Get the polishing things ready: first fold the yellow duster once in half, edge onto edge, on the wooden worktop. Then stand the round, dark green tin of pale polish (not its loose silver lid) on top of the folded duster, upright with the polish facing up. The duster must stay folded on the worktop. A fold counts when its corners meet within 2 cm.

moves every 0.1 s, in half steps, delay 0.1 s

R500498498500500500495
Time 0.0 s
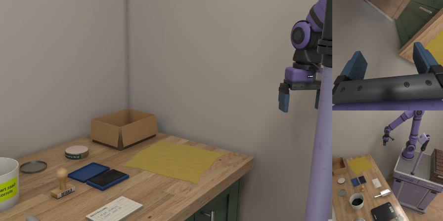C516 R593567490500600499401500485094e625448419

R492504503500502500500
R481512511500508500491
R465522525500514500500
R451534537500518500489
R440542545500522500500
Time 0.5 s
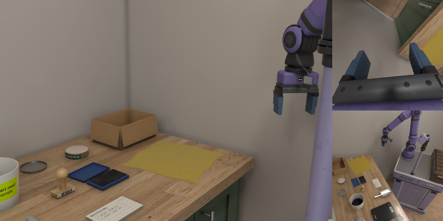C516 R586572495500600499400500494069e620449429

R432548548502526500489
R432548550502526502500
R433548552500526502489
R432546550500526502500
R432546550502526500489
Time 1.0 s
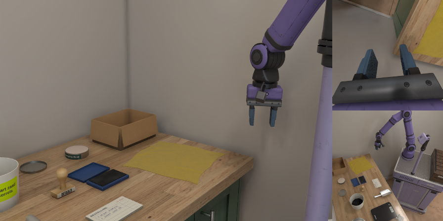C516 R565587511500600499402500522038e604457451

R432548550502526500500
R432548550500526502492
R434550550500524502500
R436556549502520500500
R440558545502512500500
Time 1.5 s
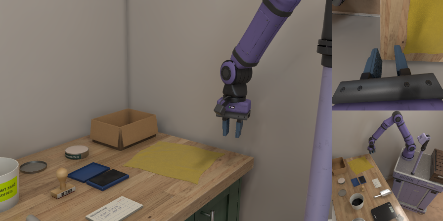C516 R547602524501600500409501542028e587471467

R447556540
R456548532
R469534525500500502500
R484518512
hold
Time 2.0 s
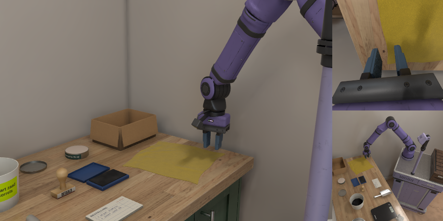C516 R538612531500600499410500543028e577482476

hold
R502498500
hold
R502502500
R506512501
R509526505
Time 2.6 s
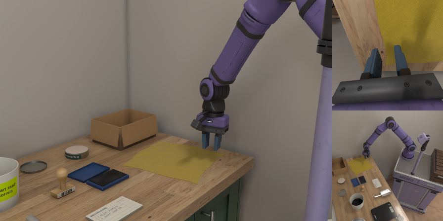C516 R538613532500600500410500543028e577483477

R513542508
R513546508500502500500
R509540505
R504530501
R502524500
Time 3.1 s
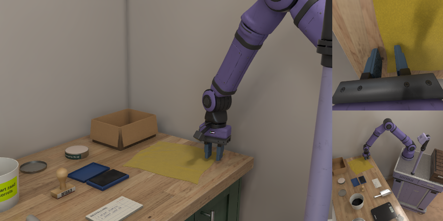C516 R541624534500600499410500544028e575490483

R502520500
R502520498
hold
R502520498500500498500
hold
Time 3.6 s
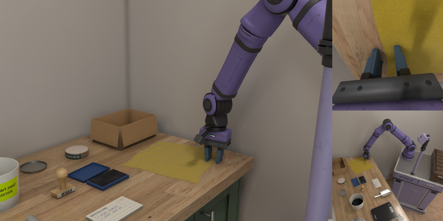C516 R541624534499600501410499543027e575490484

R502518498
R502510498
R502504498500500498497
R502502498500500498500
hold
R504502497500500498497
hold
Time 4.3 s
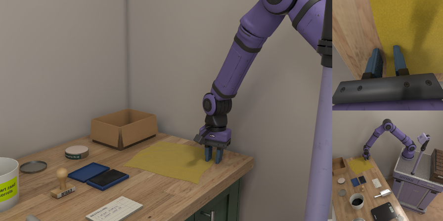C516 R541624534500600500410499543022e575490483

R502502498500500498497
hold
R502502498500500500497
hold
R501502496500500498497
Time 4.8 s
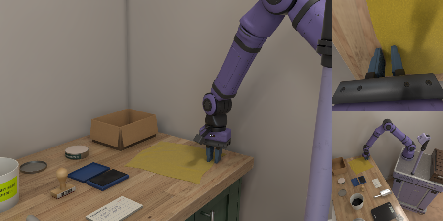C516 R541624534499600500410499543016e575490483

hold
hold
R502502498500500500497
hold
R504502497500500500497
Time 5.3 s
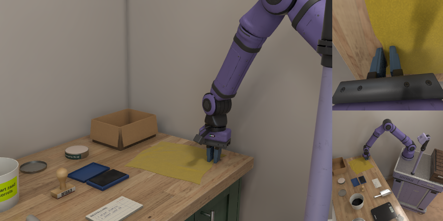C516 R541624534500600500410500543009e575490483

hold
R502502498500500500497
hold
hold
hold
R494488501
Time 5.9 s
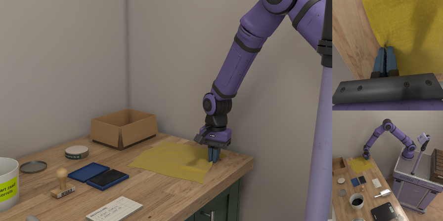C516 R541624534500600500410499543003e575490483

R485470506
R470448514
R459436522
R447436528
R440442535
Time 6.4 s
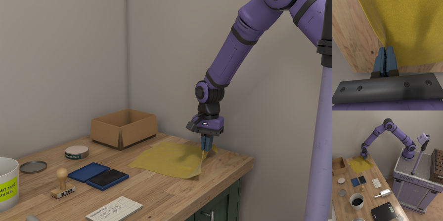C516 R531612539500600500410500543002e574487480

R433460538
R429478538
R429502538
R432518536500500500500
R447524528
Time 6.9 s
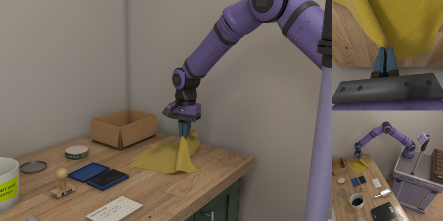C516 R512609550500600500410500543002e565498483

R466518519
R483508510
hold
hold
hold
R502498498
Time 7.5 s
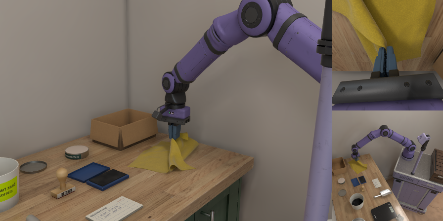C516 R507611552500600500410500543002e562503485

hold
hold
R501496496
hold
R502496498
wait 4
R487506508500498500500
R472514518500494500500
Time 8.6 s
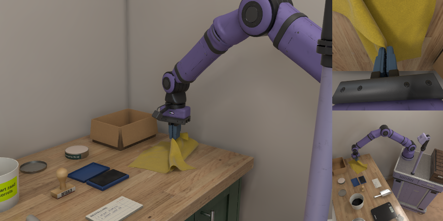C516 R507611552500600500410500543002e562504486

R461526524500492500500
R455532527500494500500
R461536522500496500500
R472530514500498500527
R487516506
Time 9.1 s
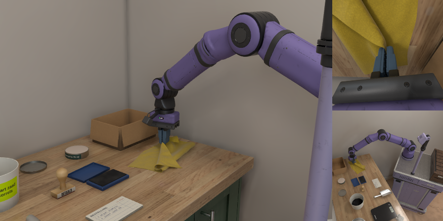C516 R496620559501600499408501538010e556519491

hold
R502496498502500502500
R502494498
R500482498
R503466494
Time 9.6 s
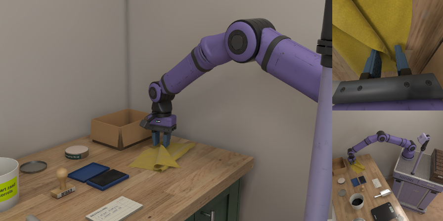C516 R495621559500600500408500538029e556519490

R512458474
R523458450500498500500
R530476429
R537496416500496500500
R540506410
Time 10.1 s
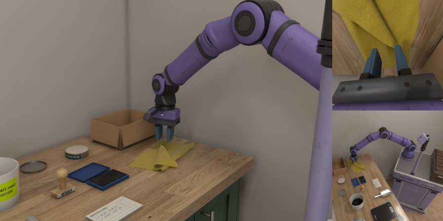C516 R502613545500600500407500537029e559503482

R540504410500496500500
R540504412
R535504420500498498500
R526504438498498498500
R518502457498498500500
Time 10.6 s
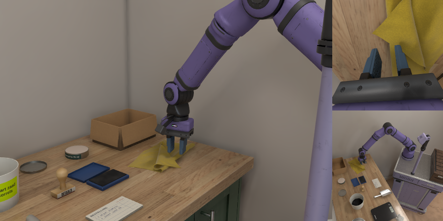C516 R511615524500600500406500534029e562490472

R511500478
hold
hold
hold
R499510494502504502500
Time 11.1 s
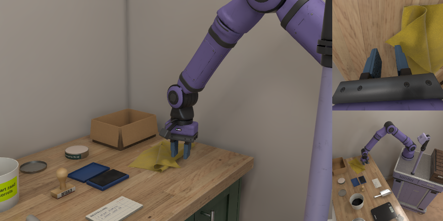C516 R513616521500600500406500534029e563489471

R499522490503510506500
R499528490503510506500
R499528492503506504500
R499526494500504502500
R501524496
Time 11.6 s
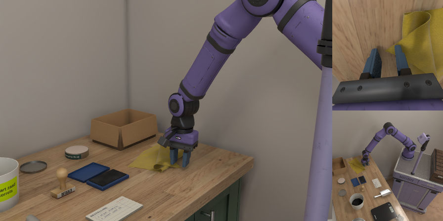C516 R512624519496600502409496540029e561492472

R502514498
hold
hold
R502500498500500500497
hold
hold
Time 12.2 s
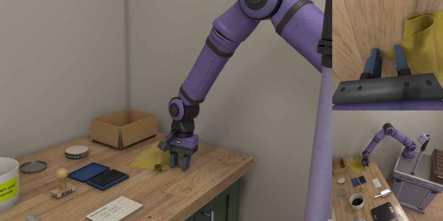C516 R512624519496600502409496540027e560493473

R502500498500500500497
hold
R500500498500500500497
hold
R502500498500500500497
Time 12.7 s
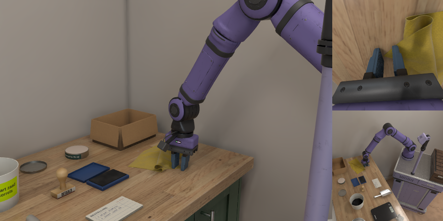C516 R512624519496600502409496540021e560493473

hold
R502500498500498500497
hold
R502500498500500500497
hold
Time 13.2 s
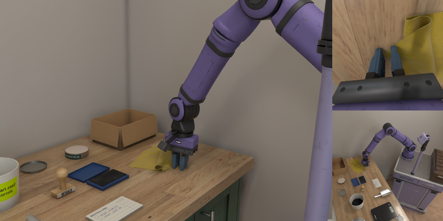C516 R512624519496600502408495540012e560493473

R502500498500500500497
hold
R502502498500500500497
hold
R502502498500500498497
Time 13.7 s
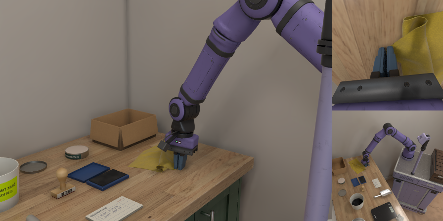C516 R512624519496600502408495540003e560493473

hold
R502502498500500500500
hold
hold
R495490497500494500508
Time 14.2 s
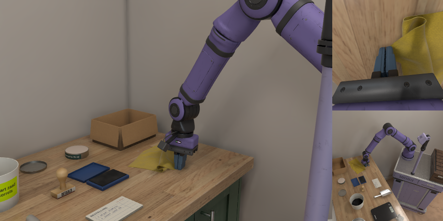C516 R512624519496600502408495540001e560493473

R485476494500488498500
R473458492500480498508
R462446491500472498500
R453446495500468498500
R447454495500466498500
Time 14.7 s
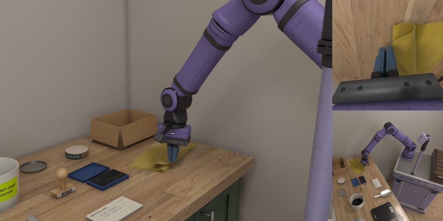C516 R503614518497600501402497520002e561490470

R441466498500466498500
R435478499500466498500
R437496499500468498500e478534515
R435508499500466500500
R440524504502468500500
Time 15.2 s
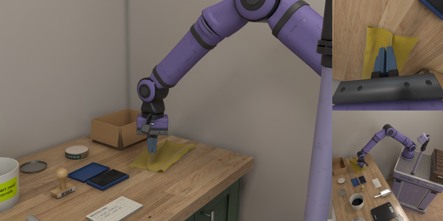C516 R486611518499600500401499488002e556497472

R447532508502472500500
R458530506500478500500
R474520504500486500500
R488510500500492500500
hold
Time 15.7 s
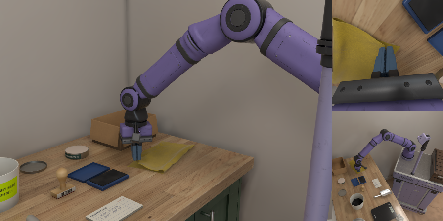C516 R476618519500600500404500470002e550507475

hold
hold
hold
R502498500500500500528
hold
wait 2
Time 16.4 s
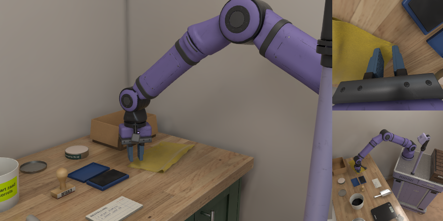C516 R476618519500600500404500470030e550507476

R502494498
R500476498
R498456498
R488430502
R477414507
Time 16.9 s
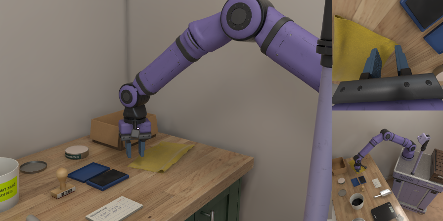C516 R475609520500600500404500470030e551504474

R461408512
R450418515502498502511
R450446517509488507500
R458470516516476512512
R460484514520472513500
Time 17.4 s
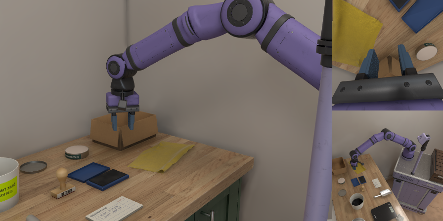C516 R464592524497600504407498465050e549504472

R456488514520470515510
R454494515520470515500
R452494519520472515510
R450494517520472515500
R448496517520470515510
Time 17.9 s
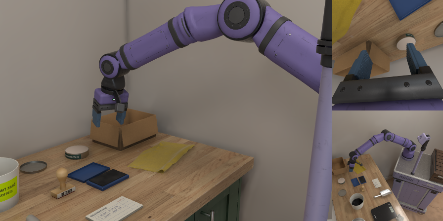C516 R451590528480596519421495439071e547507472

R450496517520470515500
R452498517520472515511
R456502514520472515500
R456510514518472516500
R452532521514480510500
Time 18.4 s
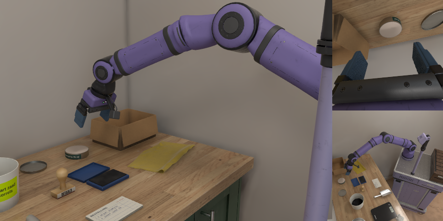C516 R437591533460588527441498419092e544514475

R449556523507490505500
R455572523
R469574521
R480562513
R489546506
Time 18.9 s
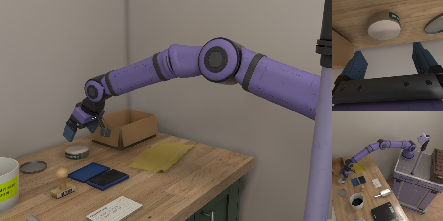C516 R425608539455585528447500415092e536539478

R496520503
hold
R502496498
hold
R500498500
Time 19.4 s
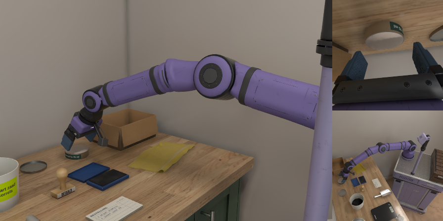C516 R424613539455585528447500415092e535542478

R493502507
R484510514
R486520514
R491528511
R497528506
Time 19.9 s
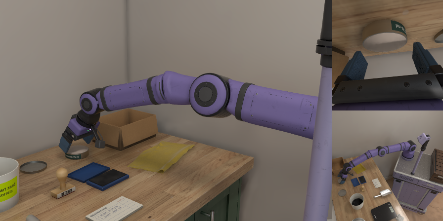C516 R420618543455585528447500415092e532558477

R500528500
R502514498
hold
hold
R502496500500502500493
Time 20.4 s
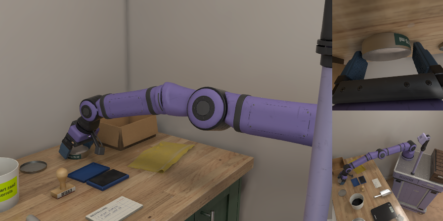C516 R420621543455585528447500415092e532563476

hold
R502496498500500500493
hold
R502496498500500500493
hold
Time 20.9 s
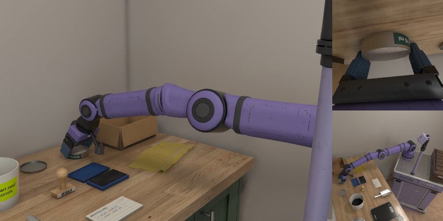C516 R420621543456585528446500416079e531564476

R504494497500500500493
R504482497500500500504
R504466497
R507448493
R513436490
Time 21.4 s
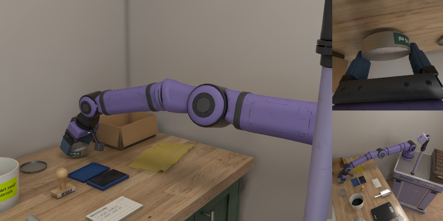C516 R421614542455585528446500416079e532556477

R513438492
R511454494
R505476495
hold
R502496498
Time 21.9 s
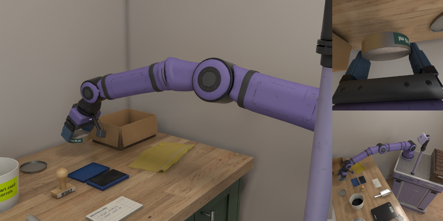C516 R422606541456585528446500416079e534545477

R502494498
hold
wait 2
R502494498
hold
hold
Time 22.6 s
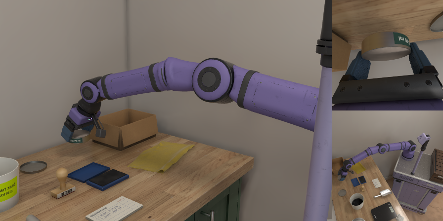C516 R422606541456585528446500416079e534545477

hold
R506480497
R514460498
R530436498
R546428500
R573438500500506500500
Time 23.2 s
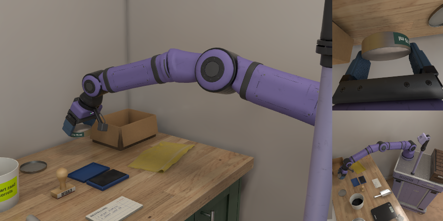C516 R426597541455585528446500416079e540529478

R593468499500510500500
R603486500500512500500e563396501
R607494501500512500500
R607496501500512500500
R609496499500512498500
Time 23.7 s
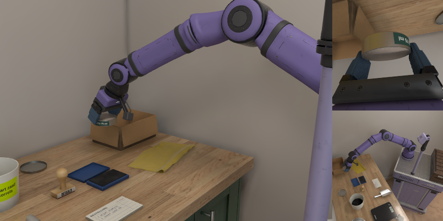C516 R455591542458584533438500422079e556502477

R607498501500512498500
R603504500500510500500
R603518502500510500500
R597534500500510498500
R579558499
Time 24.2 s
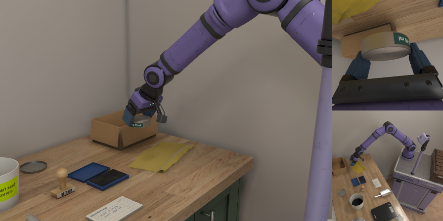C516 R480594543462585537431500428079e566488474

R563574499500502500500
R550580499
R538572499
R524556499
R514540498
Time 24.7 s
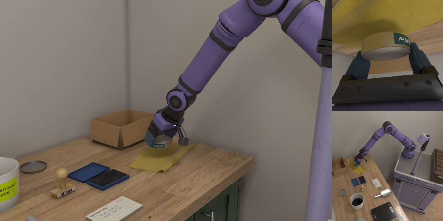C516 R495614544463585537429500429079e564494478

R506528497
R502524498
R502512500
R502502498
hold
